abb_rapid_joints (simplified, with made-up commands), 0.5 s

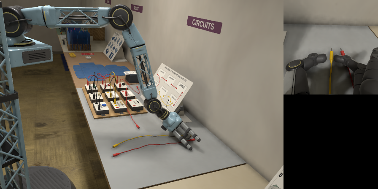R joints 44 79 -11 82 -9 -34 97, 624 -709 11, 52 -59 -62, -66 -73 14, 19, tips 0 -24 157, 30 125 157, 0 18 159, -30 123 159. Torso joints 708. Base. Camera -431 -1201 712, 72 58 -39, 65 -75 8
MoveAbsJ [44.4,79.4,-11.1,82.3,-9.0,-33.9,96.8], v10, fine, tool0;
g_MoveTo 18.7;
Set_thumb [0.0,-23.9,156.9];
Set_index [30.3,124.6,157.1];
Set_middle [0.0,18.1,159.3];
Set_ring [-30.3,122.9,158.6];
Set_torso [707.7];
Set_base [0.0,0.0,0.0];

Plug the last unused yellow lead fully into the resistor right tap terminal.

MoveAbsJ [44.4,80.5,-11.3,81.3,-8.5,-34.2,96.5], v20, fine, tool0;
g_MoveTo 20.0;
Set_thumb [0.0,-23.1,157.8];
Set_index [30.3,125.4,157.1];
Set_middle [0.0,20.8,160.2];
Set_ring [-30.3,125.2,156.5];
